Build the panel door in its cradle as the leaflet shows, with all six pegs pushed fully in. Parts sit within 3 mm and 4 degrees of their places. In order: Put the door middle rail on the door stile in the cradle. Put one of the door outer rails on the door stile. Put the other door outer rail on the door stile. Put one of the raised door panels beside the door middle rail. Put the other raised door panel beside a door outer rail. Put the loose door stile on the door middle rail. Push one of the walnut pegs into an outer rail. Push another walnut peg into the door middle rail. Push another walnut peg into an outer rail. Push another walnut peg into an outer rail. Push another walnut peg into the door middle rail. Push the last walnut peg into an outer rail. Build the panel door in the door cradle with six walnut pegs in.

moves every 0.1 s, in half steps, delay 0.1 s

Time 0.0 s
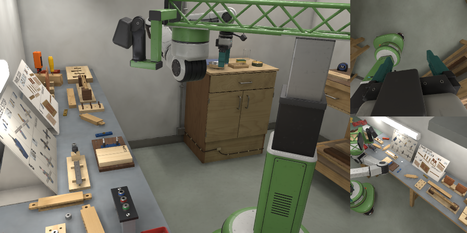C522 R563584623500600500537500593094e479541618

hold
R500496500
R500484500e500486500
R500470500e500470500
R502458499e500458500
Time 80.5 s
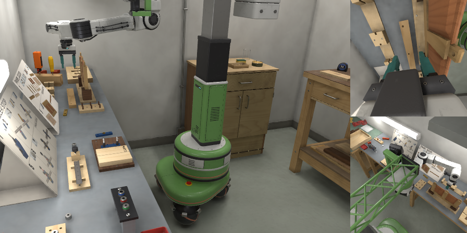C522 R344616695500600500594500534055e389549627

R524570426
R525572428
R525574432
R524570439e545530469
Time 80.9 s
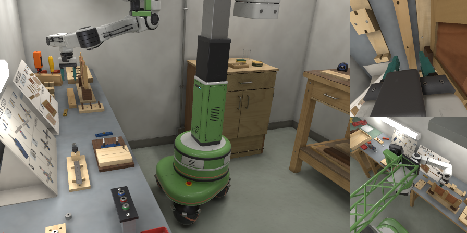C522 R349632680500600500594500534055e400558617

R519566451e534526479
R512552468e523522488
R507538483e512518496
R502520492
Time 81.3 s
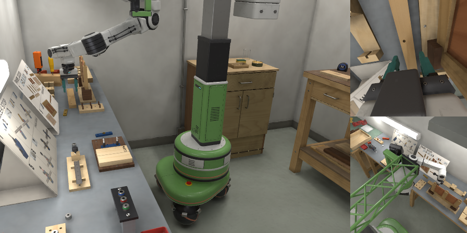C522 R352643673500600500594500534055e406562614

hold
hold
hold
R501518502
R501536502
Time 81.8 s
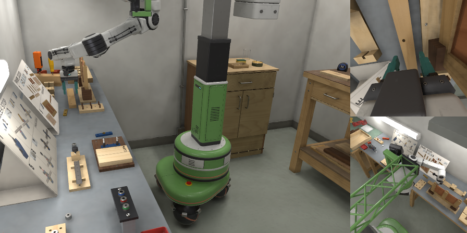C522 R352645672500600500594500534055e406564614

R500542500
R500534500
R500520500
hold
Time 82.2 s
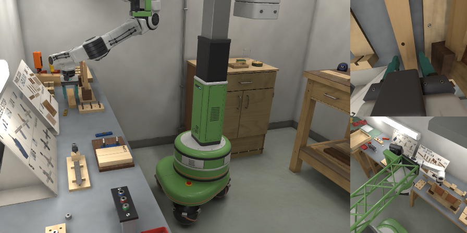C522 R352652672500600500594500534055e406567616

R502500499
R502500499500500500460
R500500500500500500460
R500498500500500500460
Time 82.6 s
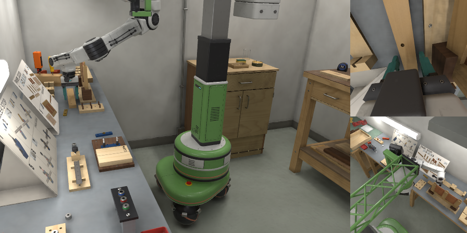C522 R352653672500600500594500534055e407568616

hold
R500498500500500500460
R500500500500500500460
R500500500500500500490
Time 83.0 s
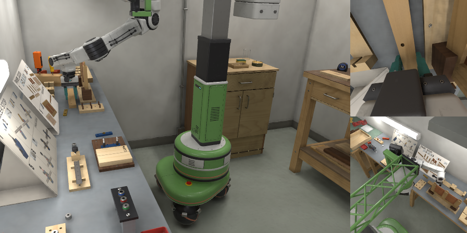C522 R352653672500600500594500534040e407568616

R500500500500500500490
R500500500500500500490
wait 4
R499480503
R498458505502498499500
R489436517508490502500e497470490
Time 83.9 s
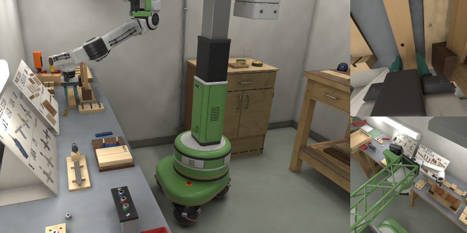C522 R352650673500600500594500534039e406566615

R481426528516482505500
R473428538523476506500
R471438543525474505500
R469444544526474506500
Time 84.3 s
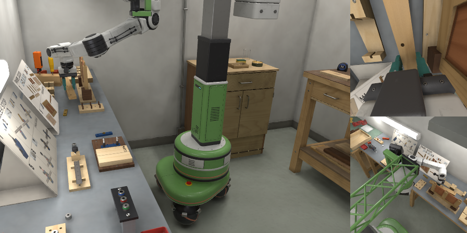C522 R347636679496599512588498547039e407564614

R470446541526472506500
R469448539527472508500
R468448542527472508500e504508500
R468446542526472506500
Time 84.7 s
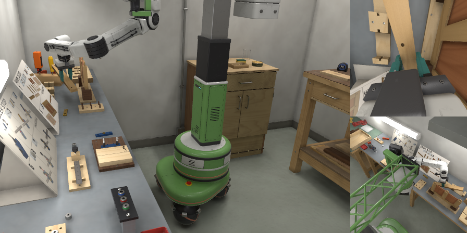C522 R341625688487595529577491563039e408566614

R468444542526474506500
R470446541526474506500
R469446539527472508500
R466446539527472508500
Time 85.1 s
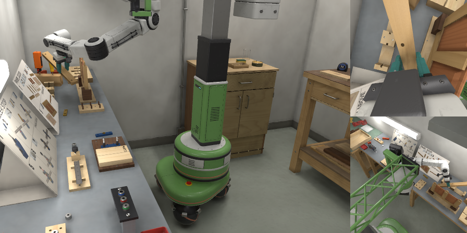C522 R335615696478588541565482573039e408568615

R466446539527472508500
R469446539526472506500e496510509
R469444539526472506500e492508511
R468444538524472507500e491508512
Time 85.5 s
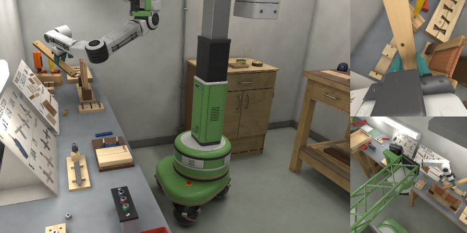C522 R327602705462577552548468582039e407571617

R468444538527474508500e490510515
R467444536527474508500
R467444536527472508500
R467444536524472507500
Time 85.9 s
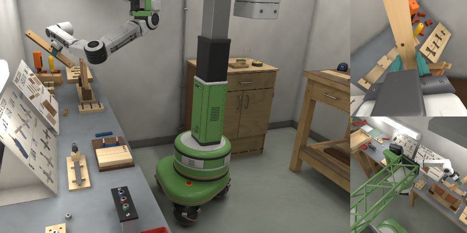C522 R320591713448564557533454582039e405574621

R467444536524472507500
R469444535527472508500
R469444535527472508500
R468444533524472507500e475510534
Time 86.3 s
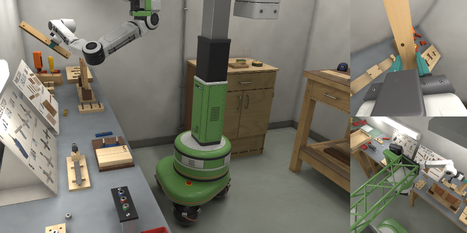C522 R314579720434550555519440577039e400577627

R469444535524472507500e474510539
R470442532527472508500e473514547
R470444532527472508500
R470444532524472507500
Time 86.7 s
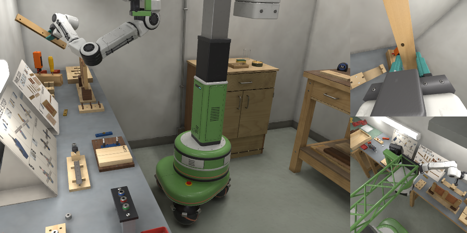C522 R307568727421537549507426567039e394579636

R470444532524472507500
R471448530524474507500
R475454525522476506500
R481466519516482505500
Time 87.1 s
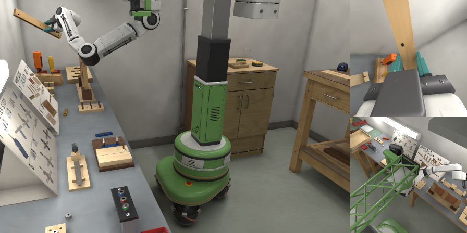C522 R300556734411525538498415553039e389581649

R489476513511488503500e487496525
R494486506
R499494503501498502500
hold
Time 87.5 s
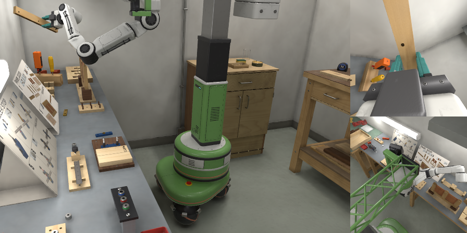C522 R298552736408522533496412547039e387581653

hold
hold
B497501500
B490505500
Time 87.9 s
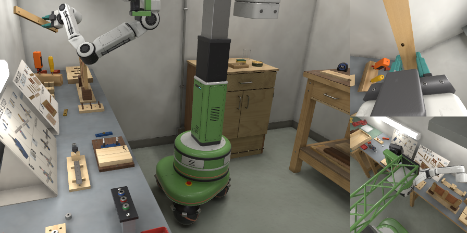C522 R298552736408521532496412547039e387581653

B479510500
B468515500
B460518500
B454521500
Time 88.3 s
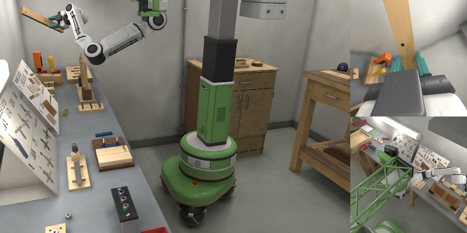C522 R313552735408521532496412547039e402581652

B450524500
B447525500
B448525500
B452523500
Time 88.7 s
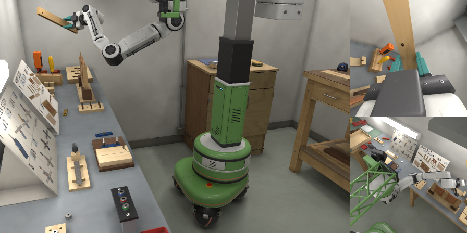C522 R338552733408521532496412547039e427581649

B458520501
B466516501
B476511500
B488506500
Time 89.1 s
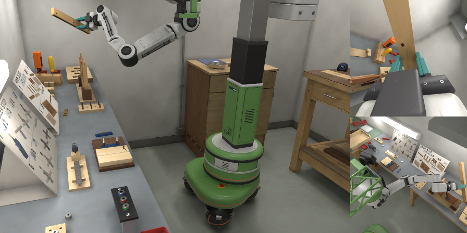C522 R355552731408521532496412547039e443581648

hold
hold
hold
hold
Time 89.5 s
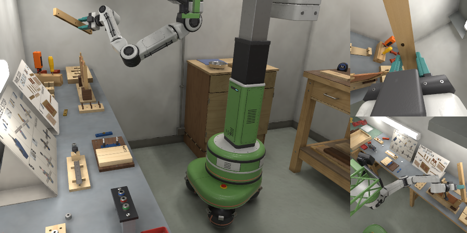C522 R356552731408521532496412547039e444581647

hold
R503506496504494503500 B500500500
R504516491506488503500
R506528490510480506500
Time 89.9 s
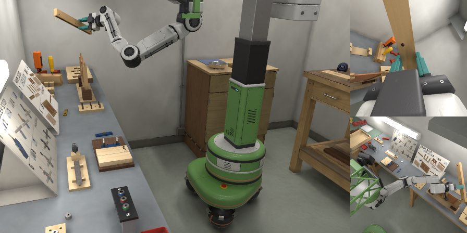C522 R356554730406520529495410544039e446584649

R505536488514474509500
R507542487516472509500
R506546485519470510500e535560540
R505548488519468510500e535554544
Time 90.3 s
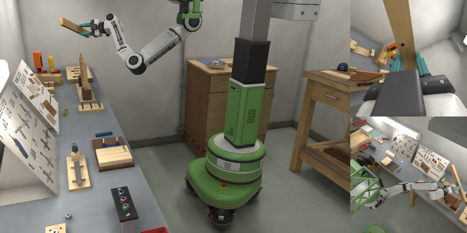C522 R357561727402513514493406534039e451593654

R506548490519468510500
R506548490519470510500
R505550488517470511500
R505550488517468511500
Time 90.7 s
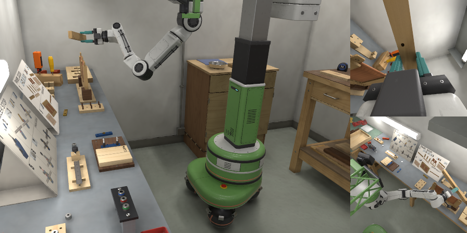C522 R358573724401504490494402517039e460606666

R506550490519468510500
R505554493519472510500e515516540
R506556494515476510500e510510531
R504550495510482506500
